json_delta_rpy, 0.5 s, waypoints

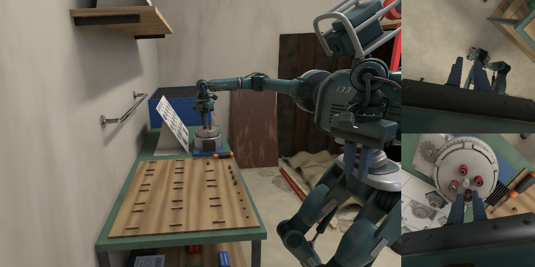R 488 -536 153, -1 1 -100, -66 75 1, 16. L 297 361 266, -1 0 -100, 30 -95 -1, 21. Base. Camera 703 823 536, -13 -94 -30, -99 16 -5

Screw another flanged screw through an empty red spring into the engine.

{"right": {"position": {"x": 1.2, "y": 0.5, "z": 0.9}, "rotation": {"roll": -0.6, "pitch": -0.4, "yaw": -69.3}, "grip": 0.09}, "left": {"position": {"x": 0.3, "y": 0.0, "z": -0.1}}, "base": {"forward": 0.1, "left": -0.1, "turn_left": 0.0}}
